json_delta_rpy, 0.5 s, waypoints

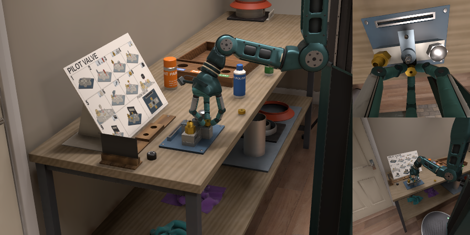R 363 -97 918, -1 0 -100, -99 -15 1, 20, tips 0 -18 151, 16 9 151, -16 9 151. Base. Camera 1010 1365 1636, -32 -86 -40, -93 36 -3

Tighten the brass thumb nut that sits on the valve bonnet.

{"arm": {"position": {"x": 0.5, "y": 0.1, "z": 0.4}, "rotation": {"roll": 0.0, "pitch": -0.6, "yaw": 6.3}, "grip": 0.16, "thumb": {"thumb_x": 0.0, "thumb_y": -1.1, "thumb_z": 0.1}, "index": {"index_x": 1.4, "index_y": 0.2, "index_z": 0.3}, "middle": {"middle_x": -1.4, "middle_y": 1.2, "middle_z": 0.3}}}
